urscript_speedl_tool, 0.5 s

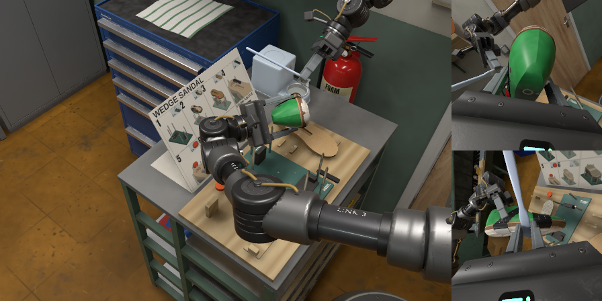R 209 707 907, -59 64 -50, 0 62 79, 17. L 161 745 798, 92 1 39, 24 76 -60, 73. Base. Camera 1096, 0 74 67, 100 0 0

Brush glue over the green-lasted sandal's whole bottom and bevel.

speedl(in_tool([0.001, 0.059, -0.017, 0.12, 0.02, -0.03]), a=5) # right
rq_move(255) # right
speedl(in_tool([0.000, 0.000, 0.000, 0.00, 0.00, 0.00]), a=5) # left
rq_move(109) # left
set_base([0.000, 0.000, 0.000])
